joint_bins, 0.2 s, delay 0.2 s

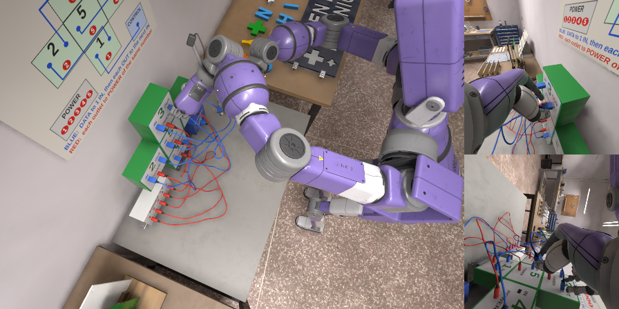R joints 91 32 -63 95 98 -43 -98, 576 59 298, 70 49 -52, -56 83 2, 3, tips 15 34 124, 16 59 127, 7 45 63, -10 43 55. L joints 134 15 -103 67 64 -100 146, 680 148 394, 53 -1 -85, -1 -100 1, 14, tips 16 -27 125, 15 -67 126, 6 -44 74, -10 -40 66. Torso joints 441. Base. Camera 376 478 1094, 13 -33 -93, -93 -36 -1

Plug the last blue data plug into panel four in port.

128 128 128 128 128 128 128 0 128 128 128 128 128 128 128 128 128 128 128 128 126 128 125 138 120 124 149 36 128 128 128 128 128 128 128 128 128 128 128 128 128 128 128 128
